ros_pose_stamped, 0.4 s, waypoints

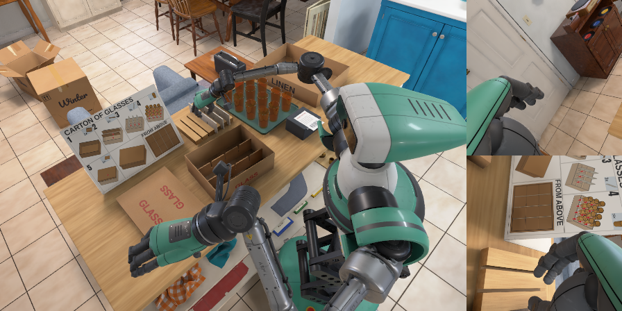R 574 -462 155, 9 -34 -94, 97 26 0, 22, tips 15 28 124, 24 65 125, 6 65 125, -10 40 66, -21 39 59. L 525 308 455, 27 4 -96, -95 -17 -27, 96, tips 15 12 123, 21 -106 124, 4 -106 125, -13 -107 122, -28 -104 102. Base. Camera 352 547 1029, 7 -65 -75, -100 -5 -5
right_pose: {position: {x: 0.5738, y: -0.4625, z: 0.1547}, orientation: {x: 0.600, y: 0.780, z: -0.108, w: 0.141}}
right_gripper: {position: 0.0219}
right_thumb: {thumb_x: 0.0151, thumb_y: 0.0284, thumb_z: 0.1241}
right_index: {index_x: 0.0239, index_y: 0.0653, index_z: 0.1251}
right_middle: {middle_x: 0.0062, middle_y: 0.0652, middle_z: 0.1254}
right_ring: {ring_x: -0.0097, ring_y: 0.0402, ring_z: 0.0658}
right_little: {little_x: -0.0211, little_y: 0.0393, little_z: 0.0594}
left_pose: {position: {x: 0.5253, y: 0.3076, z: 0.4553}, orientation: {x: -0.760, y: 0.636, z: -0.089, w: 0.104}}
left_gripper: {position: 0.0960}
left_thumb: {thumb_x: 0.0150, thumb_y: 0.0120, thumb_z: 0.1231}
left_index: {index_x: 0.0211, index_y: -0.1057, index_z: 0.1242}
left_middle: {middle_x: 0.0040, middle_y: -0.1062, middle_z: 0.1253}
left_ring: {ring_x: -0.0125, ring_y: -0.1069, ring_z: 0.1215}
left_little: {little_x: -0.0281, little_y: -0.1044, little_z: 0.1022}
base: {forward: 0.0000, left: 0.0000, turn_left: 0.000}

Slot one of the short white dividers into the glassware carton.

right_pose: {position: {x: 0.6048, y: -0.5517, z: 0.1557}, orientation: {x: 0.385, y: 0.907, z: -0.070, w: 0.157}}
right_gripper: {position: 0.0214}
right_thumb: {thumb_x: 0.0151, thumb_y: 0.0285, thumb_z: 0.1241}
right_index: {index_x: 0.0238, index_y: 0.0654, index_z: 0.1251}
right_middle: {middle_x: 0.0062, middle_y: 0.0653, middle_z: 0.1254}
right_ring: {ring_x: -0.0098, ring_y: 0.0402, ring_z: 0.0657}
right_little: {little_x: -0.0216, little_y: 0.0394, little_z: 0.0587}
left_pose: {position: {x: 0.5255, y: 0.3075, z: 0.4552}, orientation: {x: -0.760, y: 0.636, z: -0.089, w: 0.104}}
